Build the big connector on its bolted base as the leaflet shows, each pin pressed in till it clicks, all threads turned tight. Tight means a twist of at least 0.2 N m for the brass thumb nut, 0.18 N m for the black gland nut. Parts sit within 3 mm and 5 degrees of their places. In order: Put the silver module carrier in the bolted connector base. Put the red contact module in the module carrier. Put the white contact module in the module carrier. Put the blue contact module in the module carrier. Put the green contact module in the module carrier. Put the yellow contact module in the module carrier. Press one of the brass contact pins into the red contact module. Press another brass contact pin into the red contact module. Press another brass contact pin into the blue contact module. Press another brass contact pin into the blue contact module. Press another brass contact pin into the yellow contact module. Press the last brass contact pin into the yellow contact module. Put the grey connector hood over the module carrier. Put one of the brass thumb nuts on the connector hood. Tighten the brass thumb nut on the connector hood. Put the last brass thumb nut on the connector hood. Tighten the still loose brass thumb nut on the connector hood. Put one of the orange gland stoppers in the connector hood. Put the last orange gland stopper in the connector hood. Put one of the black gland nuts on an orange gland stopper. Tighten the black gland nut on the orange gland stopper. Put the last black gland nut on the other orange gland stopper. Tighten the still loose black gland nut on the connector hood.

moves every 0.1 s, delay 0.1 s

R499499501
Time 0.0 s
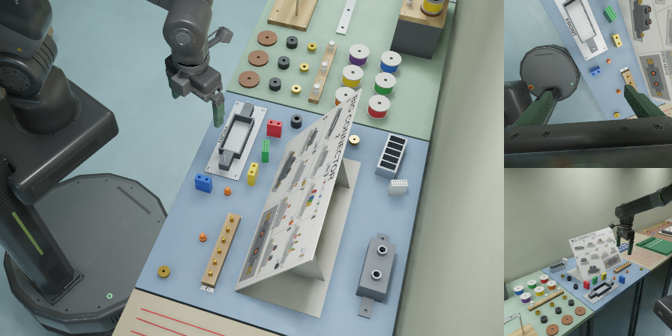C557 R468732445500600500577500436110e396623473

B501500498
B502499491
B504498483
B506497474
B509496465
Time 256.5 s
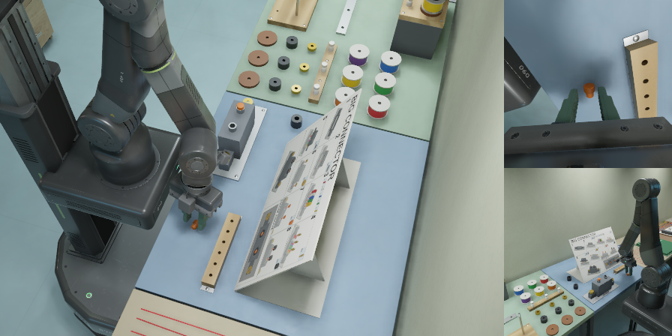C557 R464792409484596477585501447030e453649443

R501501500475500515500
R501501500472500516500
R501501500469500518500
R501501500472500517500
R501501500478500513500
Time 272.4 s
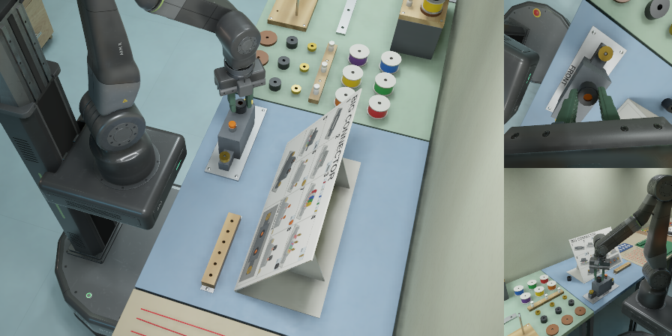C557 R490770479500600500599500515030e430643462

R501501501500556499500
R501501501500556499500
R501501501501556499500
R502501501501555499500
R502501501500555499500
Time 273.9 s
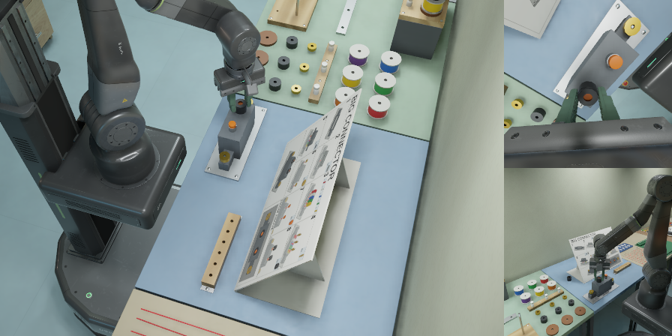C557 R489771479500600500403500478030e430643462

R501501499499555500500
R501501499500555500500
R501501499500552500500
R500501499500533500500
R500501499500513500500
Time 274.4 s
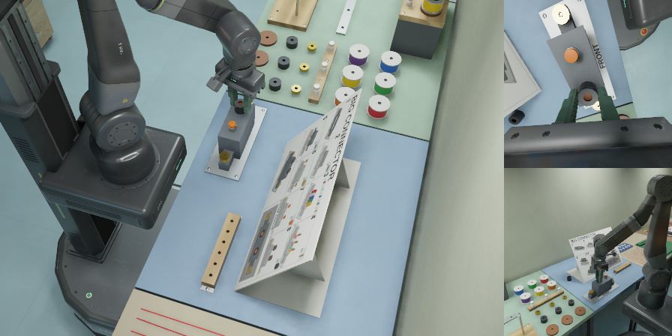C557 R490771479500600500426500567030e430643462

hold
hold
R500500499
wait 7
R500500499500500500510
R500500499500500500506
hold
hold
hold
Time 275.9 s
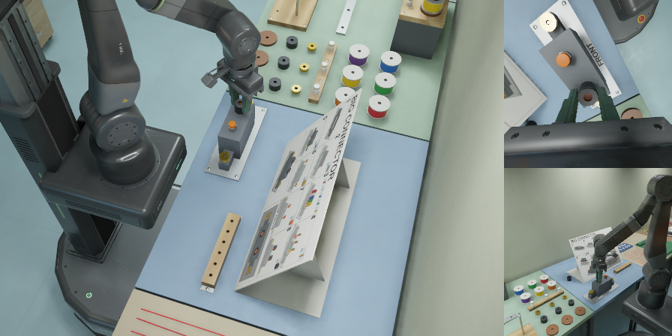C557 R490771479500600500429500571036e430643462

R500500500500486500500
R499500500500463500500
R499500500500449500500
R500499499500445500500
R500499499500445500500
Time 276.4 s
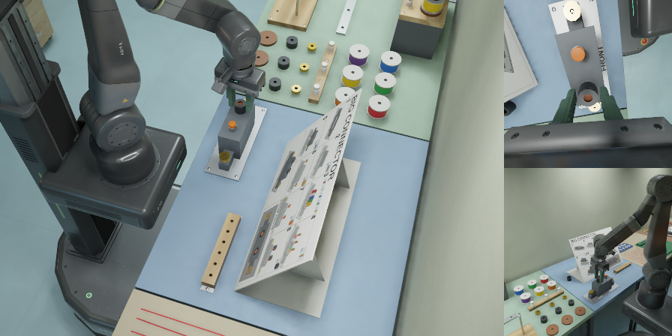C557 R490771479500600500403500523036e430643462

R500500500500445500500
R500500500500445500500
R500500500500445500500
R500500499500445500500
R500500499500445500500
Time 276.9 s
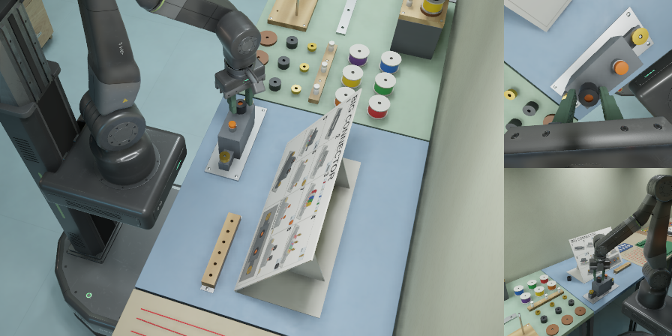C557 R490771479500600500430500428036e430643462

R500500500500445500500
R499500500500444500500
R499500500500444500500
R500499499500445500500
R500499499500445500500
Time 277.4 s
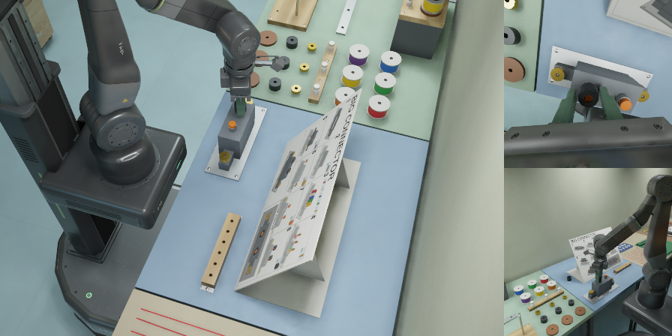C557 R490771479500600500526500403036e430643462

R500500499500445500500
R500500500500445500500
R500500500500445500500
R500500500500445500500
R500500499500445500500
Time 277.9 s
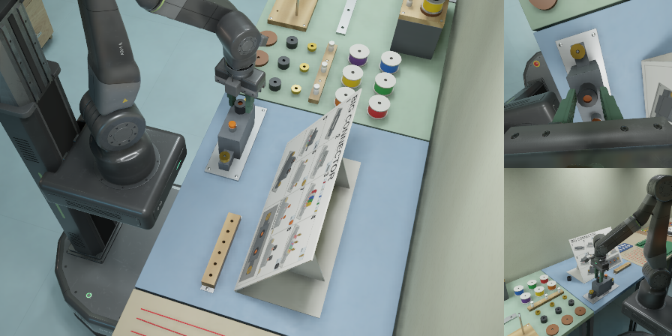C557 R490771479500600500596500472036e430643462

R500500499500445500500
R499499500500445500500
R499499500500444500500
R500500500500444499500
R500500499500445500500
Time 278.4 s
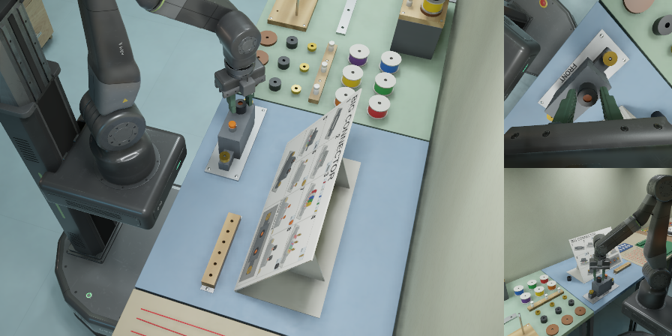C557 R490771479500600500573500568036e430643462

R500500499500445500500
R500500500500445500500
R500500500500445500464
R500500500500459500500
R500500499500481500500
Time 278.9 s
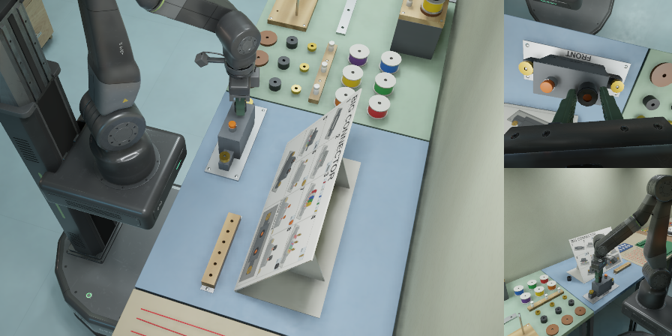C557 R490771479500600500482500598036e430643462

hold
hold
R499500500500515500500
R499500500500537500500
R499500500500551500500
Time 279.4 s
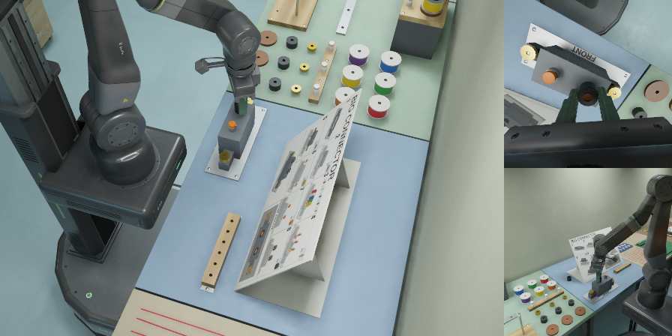C557 R490771479500600500489500599030e430643462

R499500500500555500500
R499500500500556500500
R500500500500556500500
R500500501500556500500
R500500501500556500500
